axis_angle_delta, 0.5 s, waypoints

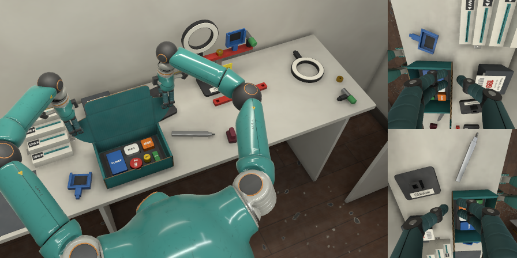R 576 -163 192, -1 11 -99, -100 0 1, 15, tips 0 -16 146, 12 15 147, -12 16 147. L 582 164 196, 0 -10 -100, 100 -4 0, 16, tips 0 17 146, 12 -17 147, -12 -16 147. Base. Camera -327 101 1307, 54 -23 -81, -39 -92 0

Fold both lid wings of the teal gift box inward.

right position: 0.0 0.0 -0.8; gripper: 0.2; thumb: 0.0 0.8 0.0; index: 0.0 -0.7 0.0; middle: 0.0 -0.6 0.0
left position: 0.0 0.0 -0.8; rotation: -0.40 -0.79 0.46 0.1; gripper: 0.4; thumb: 0.0 -0.7 -0.1; index: 0.0 0.6 0.0; middle: 0.0 0.7 0.0
base: 0.0 0.0 0.0
